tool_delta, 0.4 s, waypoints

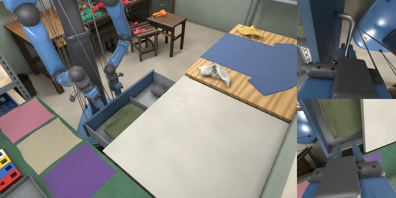R -289 779 701, 32 94 -9, 71 -31 -64, 36. L -242 994 988, 17 98 -14, -75 22 62, 12. Base. Camera 1047, -2 72 69, 100 3 0

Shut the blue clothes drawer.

R501502502500500500500 L498492501502500500488 B516506500
